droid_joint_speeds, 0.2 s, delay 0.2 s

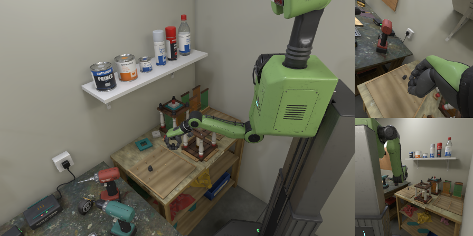R joints -2 3 110 -67 10, 488 -173 251, 8 5 -100, 99 -13 7, 18, tips 15 29 124, 24 60 125, 6 64 125, -10 38 59. Torso joints 936. Base. Camera 285 672 1067, 16 -80 -58, -99 -16 -5

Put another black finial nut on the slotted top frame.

[0.00, 0.00, 0.00, 0.00, 0.00, 0.97, 0.000, 0.000, 0.000, 0.000, 0.000, 0.000, 0.000, 0.000, 0.000, 0.000, 0.000, 0.000, 0.000, 0.000, 0.000, -0.56]
